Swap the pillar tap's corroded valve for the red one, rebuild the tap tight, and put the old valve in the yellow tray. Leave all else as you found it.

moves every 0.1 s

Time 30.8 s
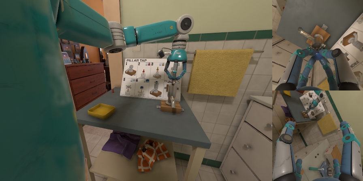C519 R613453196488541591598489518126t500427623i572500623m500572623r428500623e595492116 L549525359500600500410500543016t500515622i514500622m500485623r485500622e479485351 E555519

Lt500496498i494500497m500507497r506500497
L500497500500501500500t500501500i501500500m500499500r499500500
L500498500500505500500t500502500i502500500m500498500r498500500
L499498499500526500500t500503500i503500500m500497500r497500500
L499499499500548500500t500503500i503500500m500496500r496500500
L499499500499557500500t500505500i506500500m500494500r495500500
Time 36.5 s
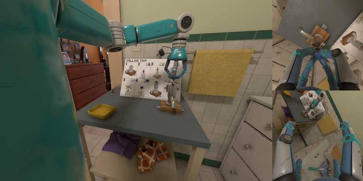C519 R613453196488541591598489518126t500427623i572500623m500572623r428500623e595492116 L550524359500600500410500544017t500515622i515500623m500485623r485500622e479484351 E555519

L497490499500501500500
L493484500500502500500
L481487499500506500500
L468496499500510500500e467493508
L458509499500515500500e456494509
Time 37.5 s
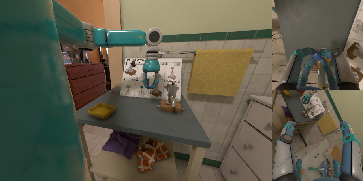C519 R613452196488541591598489518126t500427623i572500623m500572623r428500623e596491116 L519539359500600500446500584017t500515622i515500623m500485623r485500622e448483355 E555519

L481548499500523500500m501517490
L486549500500520500500m501517490
L492545499500516500500i485499492m501517490
L496537499500511499500i485499492m501517490
L498525499500506500500i485499492m501517490
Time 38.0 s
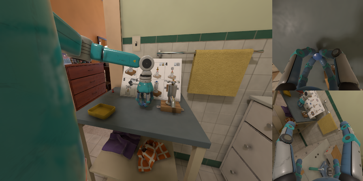C519 R613453196488541591598489518126t500427623i572500623m500572623r428500623e595492116 L514563359500600500474500597017t500515622i515500623m500485623r485500622e443494354 E555519

L499514499500502500500i485499492m501517491
L500506499i485499492m501517491
Li485499492m501517491
Li485499492m501517490
Li485499492m502517490
Lt500492496i489499494m501513493r510500495
Lt500497499i496500499m500505499r504500499
Lt500501500i501500500m500499500r499500500
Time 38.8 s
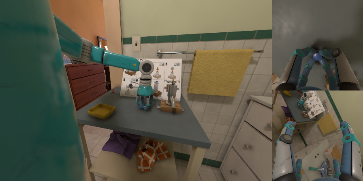C519 R613453196488541591598489518126t500427623i572500623m500572623r428500623e595492116 L514566359500600500475500597017t500515622i516500623m500484623r485500622e444496353 E555519

L500498500500499500500t500502500i502500500m500498500r498500500
Lt500503500i503500500m500497500r497500500
L500498500t500504500i504500500m500496500r496500500
L499495500t500508500i508500500m500492500r491500501
L499484500500501500500r493500501
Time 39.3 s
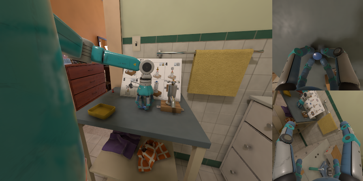C519 R613453196488541591598489518126t500427623i572500623m500572623r428500623e595492116 L514565359500600500474500597028t500520623i521500623m500479623r480500622e443496353 E555519

L500472500500504500500t500505500r494500501
L502459500500511500500t500503500i503500500
L505450500500518500500
L511447500500525500500
L517448501500530500500
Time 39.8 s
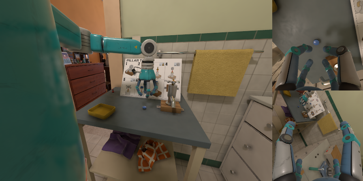C519 R613453196488541591598489518126t500427623i572500623m500572623r428500623e596492116 L517544359500600500500500600038t500526623i526500623m500474623r474500623e444486355 E555519

L525451501500533500500
L531455501500534500500
L539462501499534500500
L545470501500532500500
L546482501500526500500
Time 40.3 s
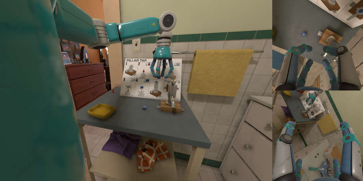C519 R613453196488541591598489518126t500427623i572500623m500572623r428500623e595492116 L535522359500600500558500581039t500526623i526500623m500474623r474500623e464481355 E555519

L542493500500520500500
L530504500500514500500
L517512500501508499500
L507518500501503499500
L501521500
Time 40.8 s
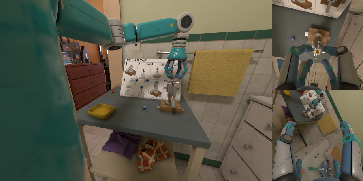C519 R613453196488541591598489518126t500427623i572500623m500572623r428500623e595492116 L550525359500600500575500566039t500526623i526500623m500474623r474500623e478483351 E555519

L499516499
L499507499
hold
hold
hold
Lt500496500i495500500m500505500r505500500
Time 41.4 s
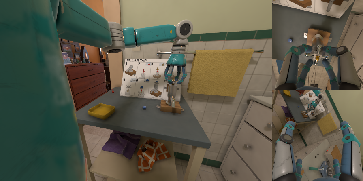C519 R613453196488541591598489518126t500427623i572500623m500572623r428500623e595492116 L550530359500600500575500566039t500526623i526500623m500474623r474500623e478485351 E555519

hold
L499498500500499500500i495500500m500505500r505500500
Lt500496501i495500500m500505500r505500500
Lt500496501i495500500m500505500r505500500
Lt500496500i495500500m500505500r505500500
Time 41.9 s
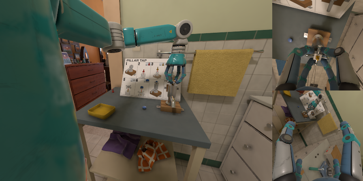C519 R613453196488541591598489518126t500427623i572500623m500572623r428500623e595492116 L549530360500600500574500567026t500520623i520500623m500481623r481500623e478485351 E555519

Lt500494500i495500500m500505500r506500500
Lt500494500i497500500m500501500r501500500
L500499499t500499500i497500499m500503499r503500499
Lt500495497i491500495m500510495r510500495
L499499499500501500500t500491494i485500492m500516492r516500492
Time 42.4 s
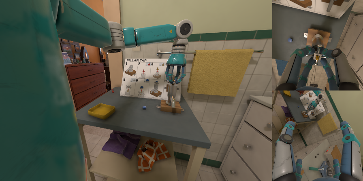C519 R613453196488541591598489518126t500427623i572500623m500572623r428500623e595492116 L550529359500600500574500567021t500517624i517500624m500483624r483500624e478485351 E555519

L499497499t500489493i482500490m500518490r518500490
L499488500i483500491m500517491
L499479500t500490495
L496476500i484500492
L489479501
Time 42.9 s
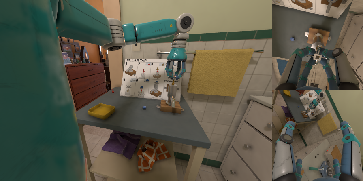C519 R613453196488541591598489518126t500427623i572500623m500572623r428500623e595492116 L549523359500600500575500566019t500516622i516500623m500484623r484500623e478482352 E555519

L472488505502500498500
L456498508504500496500
L446507508506500495500
L445515508508500494500
L447523507507500495500
